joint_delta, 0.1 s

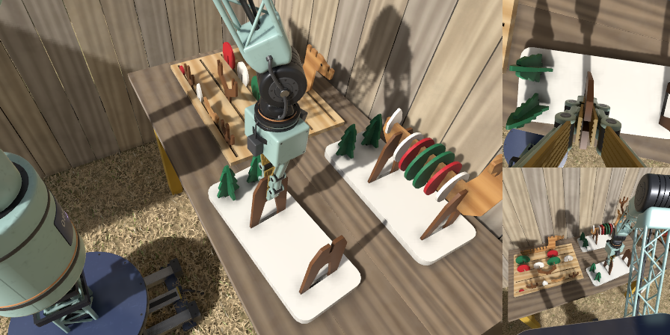R joints 22 35 120 0 25 -28, 638 -241 154, 0 0 -100, 10 -99 0, 7. Torso joints 128. Base. Camera 336 -698 875, 31 57 -76, 89 -46 1

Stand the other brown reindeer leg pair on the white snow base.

R500501500500499500510
